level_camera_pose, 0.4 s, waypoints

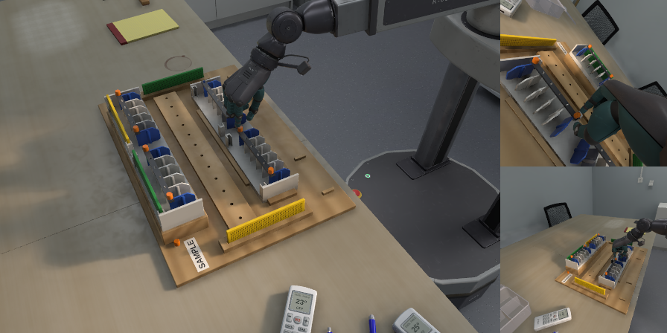R -22 670 786, -8 99 7, -74 -2 -67, 6, tips 15 30 122, 15 66 123, 6 36 87, -8 31 78, -18 32 70. Base. Camera 774, -1 73 69, 100 1 0
R494668447492599507426498433006t500500500i500500500m500500500r500500500l500500500 B500500500

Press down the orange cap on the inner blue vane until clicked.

R496667448504600491425497434006i500501500
